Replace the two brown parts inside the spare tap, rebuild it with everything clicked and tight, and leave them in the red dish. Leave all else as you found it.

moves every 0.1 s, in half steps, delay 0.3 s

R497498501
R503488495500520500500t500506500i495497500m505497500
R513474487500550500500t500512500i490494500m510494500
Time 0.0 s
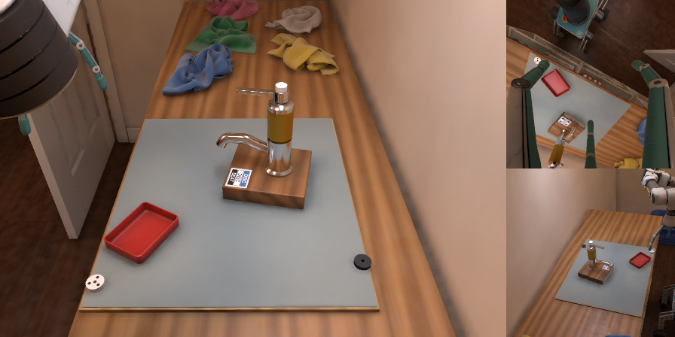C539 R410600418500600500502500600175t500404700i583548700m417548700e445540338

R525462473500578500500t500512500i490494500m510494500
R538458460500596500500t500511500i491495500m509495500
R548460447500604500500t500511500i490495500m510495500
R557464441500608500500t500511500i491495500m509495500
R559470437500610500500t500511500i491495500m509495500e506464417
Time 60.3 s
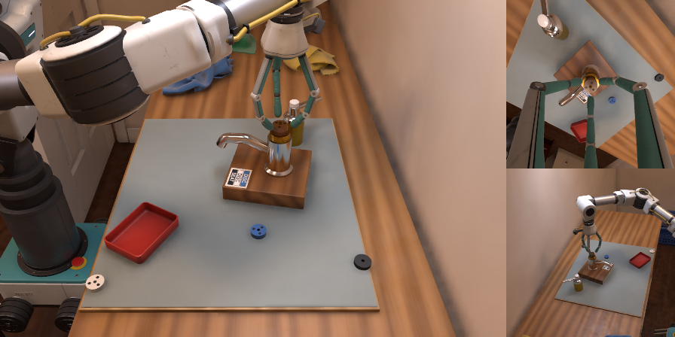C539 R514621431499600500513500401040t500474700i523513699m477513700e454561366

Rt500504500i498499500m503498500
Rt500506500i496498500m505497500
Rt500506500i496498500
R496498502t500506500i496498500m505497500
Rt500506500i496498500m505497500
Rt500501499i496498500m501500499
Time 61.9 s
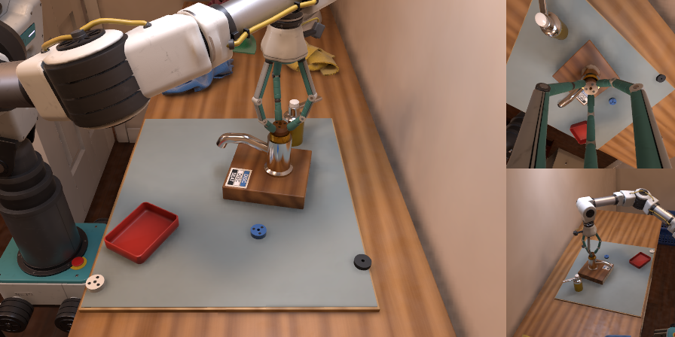C539 R514622431500600500513500401025t500482699i516510699m483511699e454562366

R466438487500494500500
R439462470500492500500
R412490456500488500500
R393520445500486500500e440516410
R385540443500484500500
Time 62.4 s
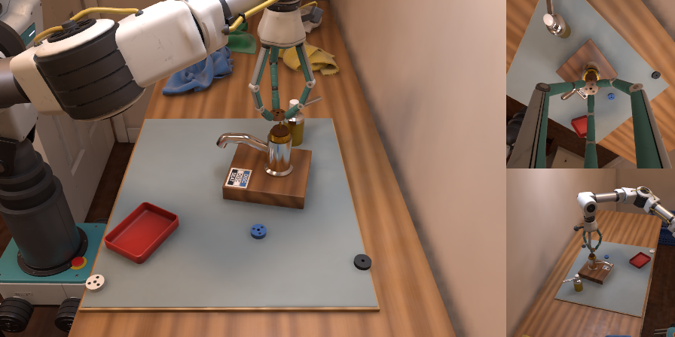C539 R511613429500600500515500401025t500482700i516510699m483511699e451558364

R382550443499482502500i491493497m511492497
R384558444499478502500i492494497m510492497
R384560444499476502500t500510497i490493497m511492496
R387562444501476503500t500511496i489492496m513491495
R384562444501478503500t500509497i492494497m510492496
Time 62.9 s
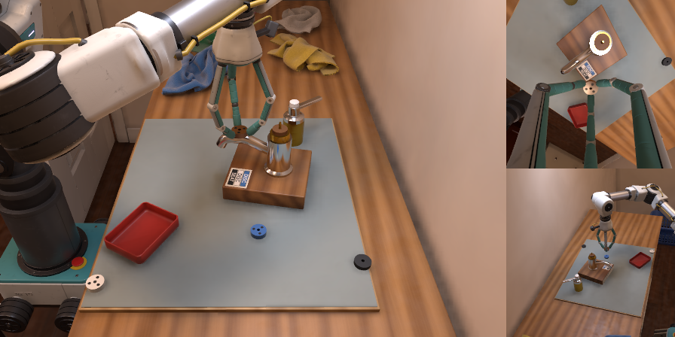C539 R490620417500600500526500403025t500482700i516510699m483510700e439563346

R387562444499478502500e407546425
R388564446500480500500e401546431
R389566447500482500500e395546434
R394572450499484502500
R406576455499486502500
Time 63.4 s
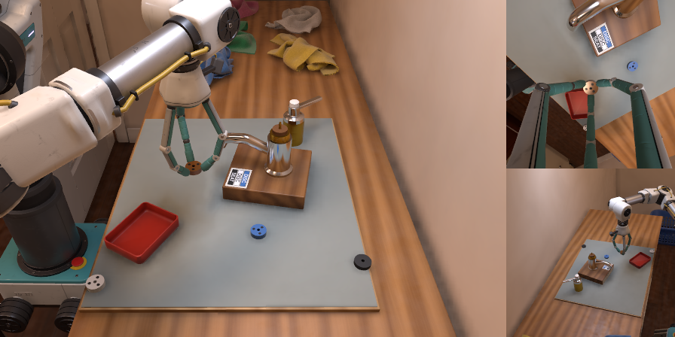C539 R471631407500600500539500408025t500482699i517510699m483510699e426570334

R431570468
R456558480499492502500
R479538492
R491518499
R496506502500500500500
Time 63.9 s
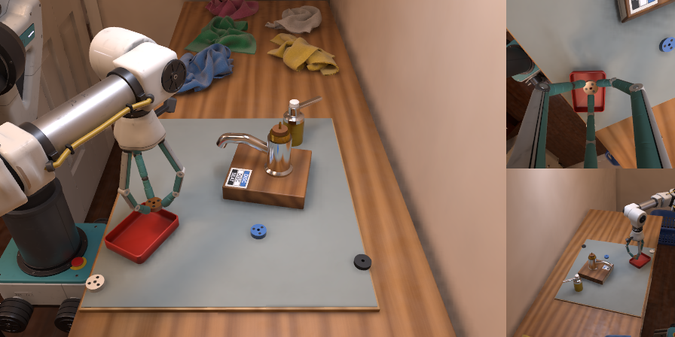C539 R453645398500600500548500412025t500482699i517510699m483510699e408579323

hold
hold
hold
R499496502
hold
hold
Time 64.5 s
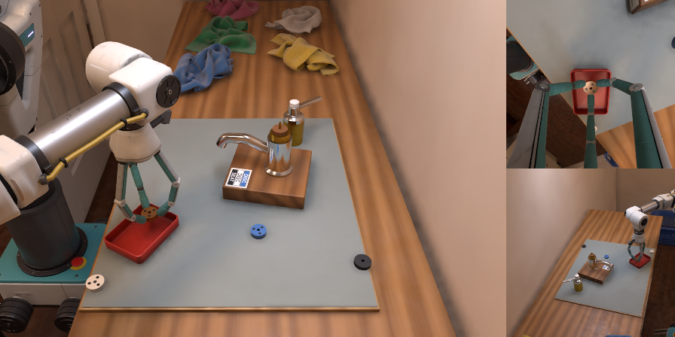C539 R451649397499600500549500413025t500482699i517510699m483510699e405581322

R499496502
hold
R499496502
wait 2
R499514502
R499532502
R497542501
R497540501
R497526501
hold
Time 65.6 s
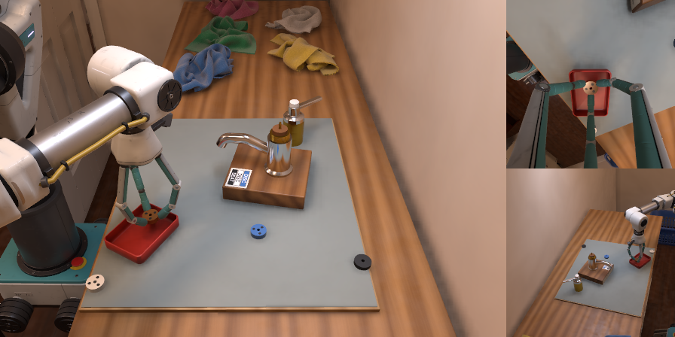C539 R451653397499600500549500413025t500482699i517510699m483510699e405583322

hold
hold
hold
hold
hold
R498498503
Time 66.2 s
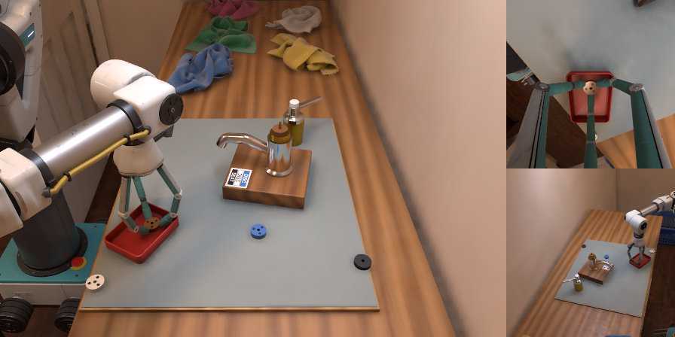C539 R451656397500600500549500413025t500482699i517510699m483510699e405584321

R498500503
hold
hold
Rt500508498i491493497m509491497
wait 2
R499496502t500504499i496497498m505496498
Rt500501500i500501500m500501500
R499494502t500499500i501501500
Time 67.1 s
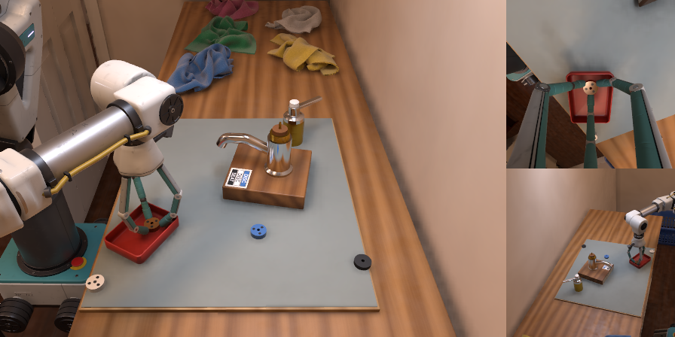C539 R451657397500600500549500413025t500482699i516510699m483510699e405584322

R498490503t500499500i502501500m499501500
R498474503t500498500m498501500
R501452503t500497500i502501500m498501500
R514424511t500494500i504502501m496502500e511476504
R533404520e533462515
R559396533e561450530
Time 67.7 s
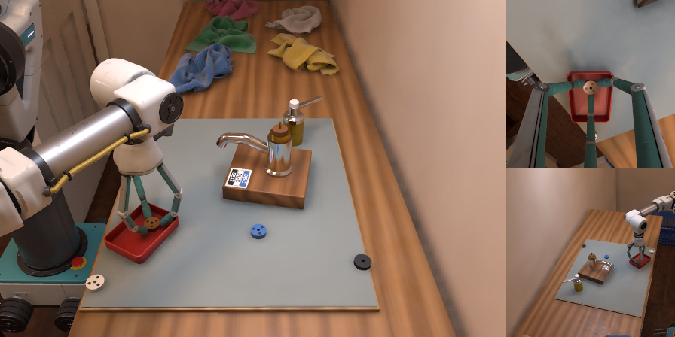C539 R451655397500600500549500413030t500479700i519511699m481512700e405583322

R578400545
R595410552
R605418558
R610426562
R612430563e589454570
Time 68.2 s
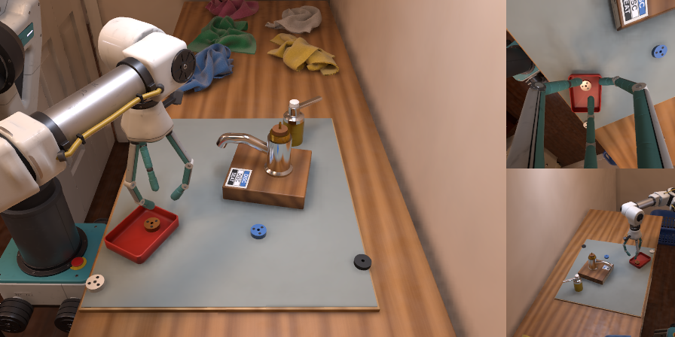C539 R459639400499600500549500413039t500474700i522513700m477514700e413576326

R611432564
R612434563
R613434564
R615436565
R615442565
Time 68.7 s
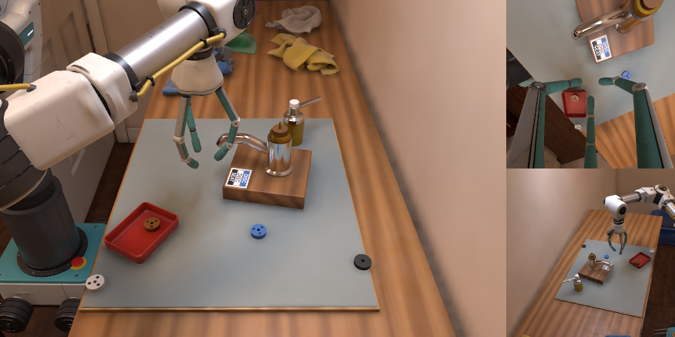C539 R482624413499600500549501413039t500474700i522513700m477514700e435565342

R615450565
R605474558e561480593
R588498551
R561522534
R534534521
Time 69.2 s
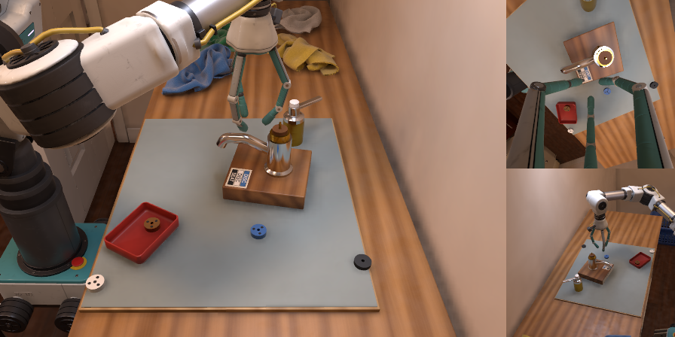C539 R505613425499600500549501413039t500474700i522513700m477514700e450559361

R514530508
R502518504
hold
hold
hold
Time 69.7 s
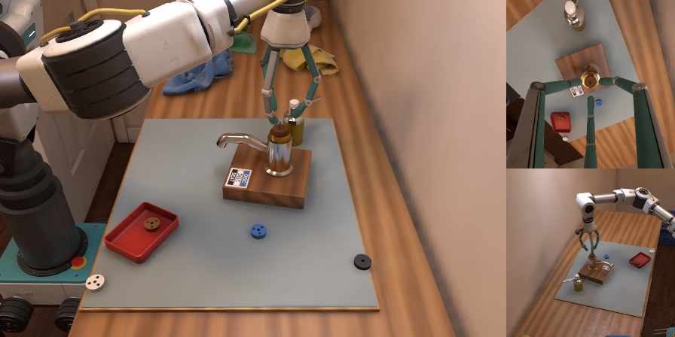C539 R515617431499600500549500413039t500474700i522513700m477514700e454560368

hold
R496512502
R493528503
R495540501
R495540501
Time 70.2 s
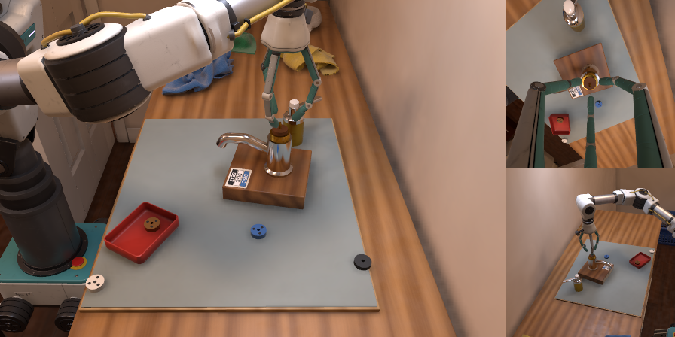C539 R515618431500600500549500413039t500474700i522513700m477514700e454561367

R496528502
hold
hold
hold
hold
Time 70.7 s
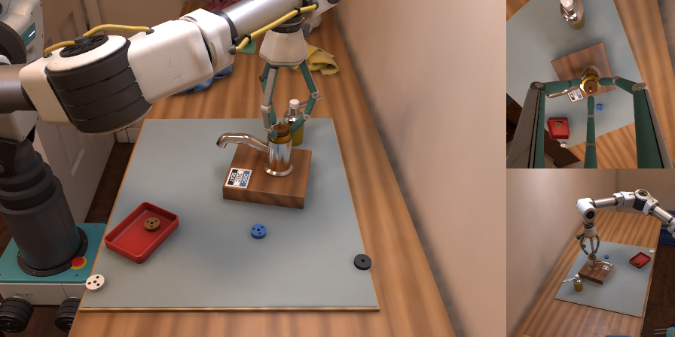C539 R514624431500600500549500413039t500474700i522513700m477514700e454564366

Rt500504500i497498500m503498500
Rt500506500i495497500m505497500
Rt500506500i495497500m505497500
Rt500506500i495497500m505497500
Rt500506500i499500500m505497500
Rt500502499i498499499m502499499
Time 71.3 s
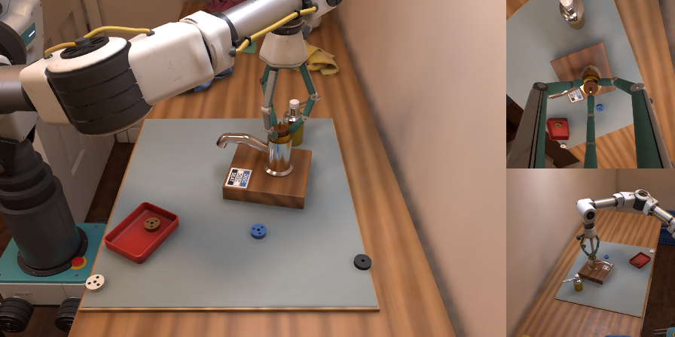C539 R514625431500600500549500413030t500479700i519511700m481511700e454564366

Rt500511496i485491495m514491495
Rt500521491i473484488m527483488
Rt500529488i464479482m536479482
hold
hold
R497494501
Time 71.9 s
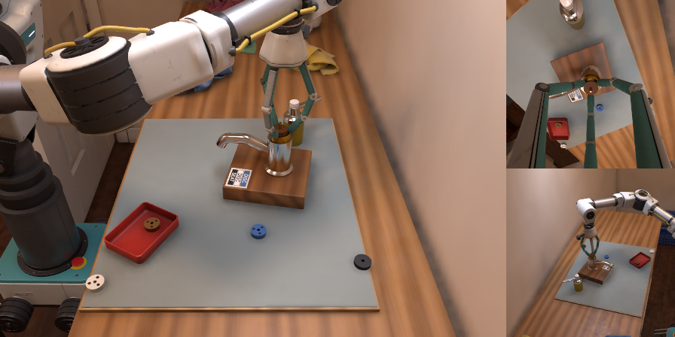C539 R514625431500600500549500413026t500482699i518510700m482511700e455564366

R497490501
R497486501
R498482499i466482484m533480484
R497472501
R497464501
